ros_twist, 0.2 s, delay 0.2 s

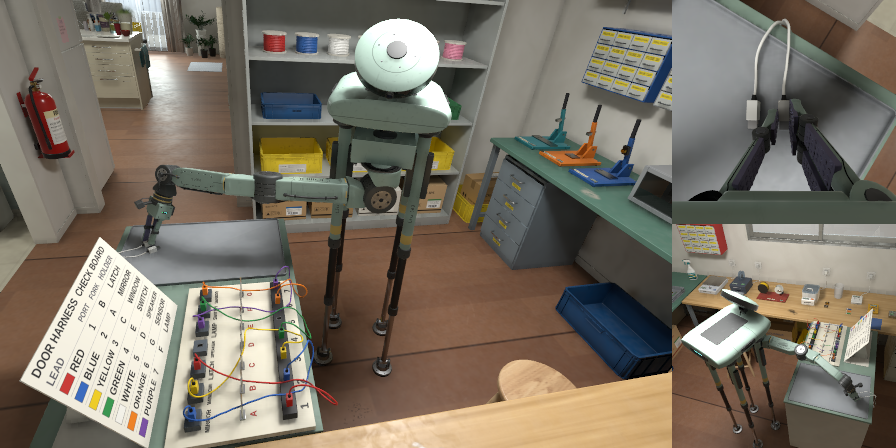R 344 -778 34, 33 -27 -90, -63 -78 0, 13. Base. Camera 1381 -20 861, -84 -8 -54, -14 99 7

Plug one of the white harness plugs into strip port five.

twist: {linear: {x: -0.015, y: 0.059, z: 0.232}, angular: {x: 0.02, y: 0.02, z: -0.07}}
gripper: {position: 0.000}
cmd_vel: {linear: {x: 0.000, y: 0.000}, angular: {z: 0.00}}
